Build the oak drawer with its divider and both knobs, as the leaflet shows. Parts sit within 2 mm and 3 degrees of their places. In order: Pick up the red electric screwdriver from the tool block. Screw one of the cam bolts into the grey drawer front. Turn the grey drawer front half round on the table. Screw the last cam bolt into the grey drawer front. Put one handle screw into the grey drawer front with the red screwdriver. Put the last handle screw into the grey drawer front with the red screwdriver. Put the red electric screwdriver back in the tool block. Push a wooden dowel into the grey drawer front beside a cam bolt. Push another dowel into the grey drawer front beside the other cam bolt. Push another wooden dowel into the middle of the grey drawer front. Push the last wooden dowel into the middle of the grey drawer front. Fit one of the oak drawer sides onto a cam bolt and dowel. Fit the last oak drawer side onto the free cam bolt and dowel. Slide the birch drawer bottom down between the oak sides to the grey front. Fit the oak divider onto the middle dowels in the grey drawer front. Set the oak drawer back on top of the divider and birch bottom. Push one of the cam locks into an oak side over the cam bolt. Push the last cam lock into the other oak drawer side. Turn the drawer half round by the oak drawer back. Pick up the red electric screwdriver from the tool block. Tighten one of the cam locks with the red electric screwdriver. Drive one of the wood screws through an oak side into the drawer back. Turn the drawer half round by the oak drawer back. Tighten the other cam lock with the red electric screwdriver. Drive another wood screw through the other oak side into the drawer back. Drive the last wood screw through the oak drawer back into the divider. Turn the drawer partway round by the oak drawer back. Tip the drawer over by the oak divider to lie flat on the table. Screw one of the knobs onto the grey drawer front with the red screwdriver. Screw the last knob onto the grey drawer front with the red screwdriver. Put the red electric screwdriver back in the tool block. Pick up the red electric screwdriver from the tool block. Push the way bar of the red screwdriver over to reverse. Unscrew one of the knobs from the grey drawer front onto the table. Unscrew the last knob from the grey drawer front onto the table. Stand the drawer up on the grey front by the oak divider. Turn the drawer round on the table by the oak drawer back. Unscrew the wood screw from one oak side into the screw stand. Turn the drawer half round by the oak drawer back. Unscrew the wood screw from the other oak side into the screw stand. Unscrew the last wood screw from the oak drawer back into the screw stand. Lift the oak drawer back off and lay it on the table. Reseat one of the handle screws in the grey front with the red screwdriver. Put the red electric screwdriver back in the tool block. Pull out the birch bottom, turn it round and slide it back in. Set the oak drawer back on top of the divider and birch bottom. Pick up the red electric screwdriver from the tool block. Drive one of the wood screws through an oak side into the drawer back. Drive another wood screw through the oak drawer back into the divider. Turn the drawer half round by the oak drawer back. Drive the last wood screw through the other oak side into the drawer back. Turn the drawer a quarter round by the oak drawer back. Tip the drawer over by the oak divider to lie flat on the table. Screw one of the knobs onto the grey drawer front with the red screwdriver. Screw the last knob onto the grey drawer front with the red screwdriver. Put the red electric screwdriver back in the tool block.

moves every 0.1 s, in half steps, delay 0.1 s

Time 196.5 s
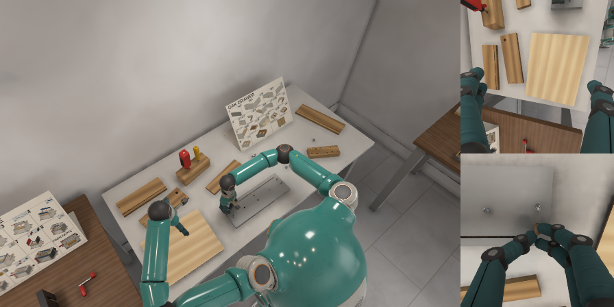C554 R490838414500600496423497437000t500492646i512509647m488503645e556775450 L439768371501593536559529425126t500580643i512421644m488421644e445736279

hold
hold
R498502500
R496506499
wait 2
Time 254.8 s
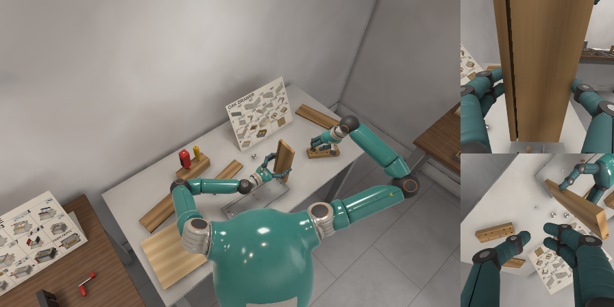C554 R594768454473593525404473499017t500482646i512517646m488516647e654737384 L557804459581500558558499419088t500554645i512449647m488449646e435798419

L495510497
hold
hold
L500500500
L502502500
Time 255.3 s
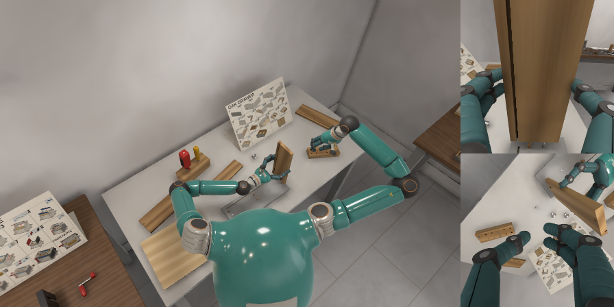C554 R594768454474593525404473499017t500482646i512517646m488516647e653737384 L556806458582500557557499418088t500554645i512449647m488449647e433800417

hold
hold
L500500500
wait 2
L499502498
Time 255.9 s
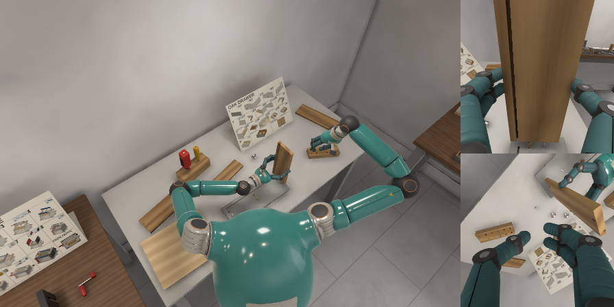C554 R593768454474593525404473499017t500482646i512517646m488516647e653737384 L556807458582500557557500418088t500554645i512449647m488449647e434800417

L499504498
hold
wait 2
L500500500
L500502500
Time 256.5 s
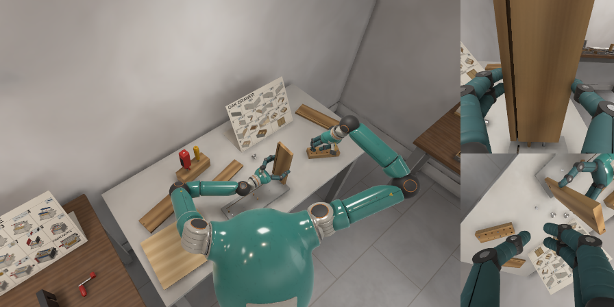C554 R594768454473593525404473499017t500482646i512517646m488516647e653737384 L556807458582500557557500418088t500554645i512449647m488449646e433801417

L500506500
L500506500
L500506500
L500506500
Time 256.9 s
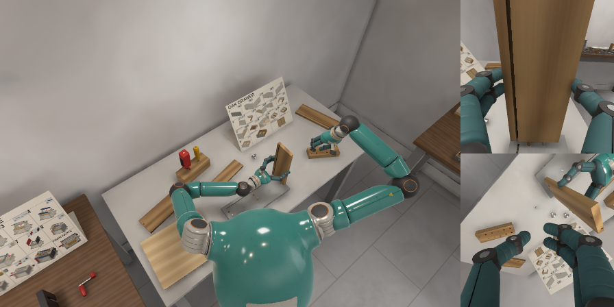C554 R593768454474593525404473499017t500482646i512517646m488516647e653737384 L556809458582500557557499418088t500554645i512449647m488449647e434802416

hold
hold
hold
L500506500
L500514500
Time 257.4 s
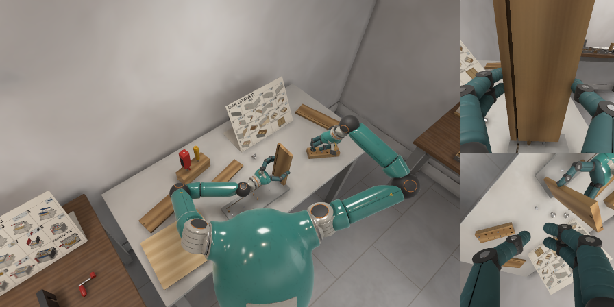C554 R593768454473593525404473499017t500482646i512517646m488516647e653737384 L556809458582500557557500418088t500554645i512449647m488449647e434803416

L500518500
L500518500
L500524500
L500524502
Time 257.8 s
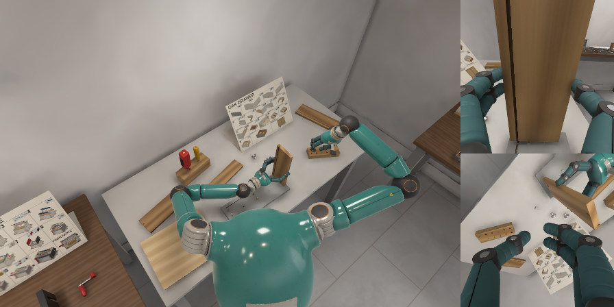C554 R593768453474593525404473499017t500482646i512517646m488516647e653737384 L556812458582499558558500418088t500555645i512449647m488449646e434805414

L500522502
hold
hold
L501500502500500500500
hold
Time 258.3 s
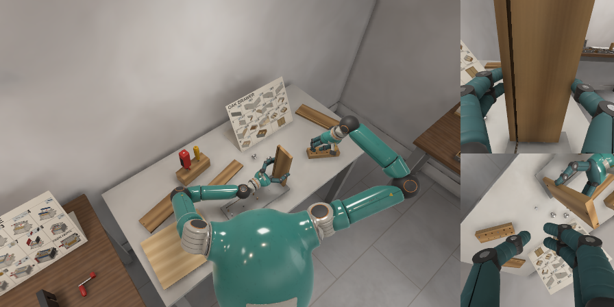C554 R593768453474593525404473499017t500482646i512517646m488516647e653737384 L556813458582499558558500418088t500554645i512449647m488449646e434807414

hold
hold
L500500500
hold
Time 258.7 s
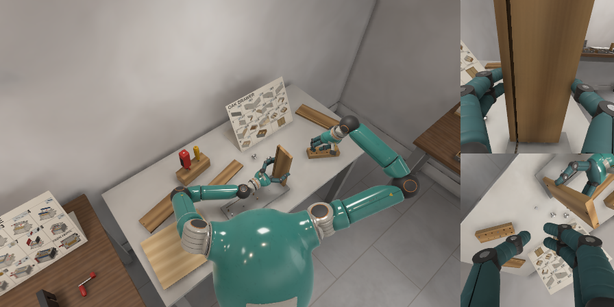C554 R593768453474593525404473499017t500482646i512517646m488516647e653737384 L556813458582498558558500418088t500554645i512449647m488449646e434807414

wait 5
L500500500
hold
Lt500475499i500520499m500520499
Lt500498500i500502500m500502500
Lt500501500i500499500m500499500
Lt500502500i500497500m500497500
Lt500503500i500497500m500497500
Lt500506500i500493500m500493500
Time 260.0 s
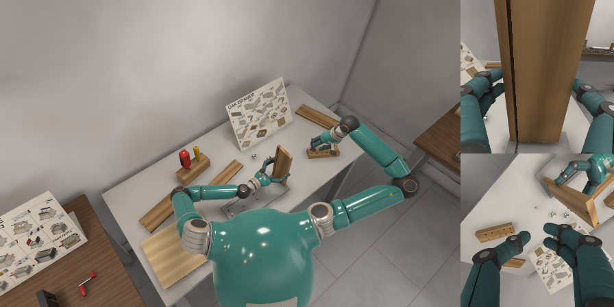C554 R593768454474593525404473499017t500482646i512517646m488516647e653737384 L556813458582499558558500418093t500557645i512447646m488447646e434807414

Lt500505500
Lt500502500i500496500m500496500
Lt500499500i500499500m500499500
Lt500498500
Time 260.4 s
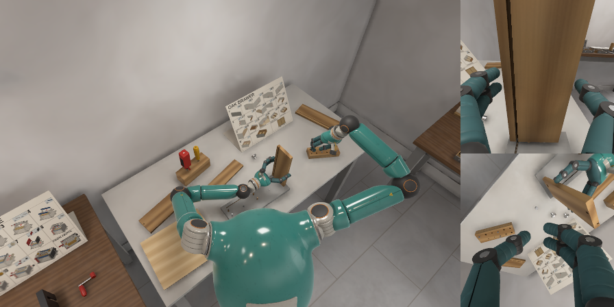C554 R593768453474593525404473499017t500482646i512517646m488516647e653737384 L556813458582499558558500418103t500561645i512441647m488441647e434807414

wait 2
L500488502498500501500
L500472502
L500444502
L500420502
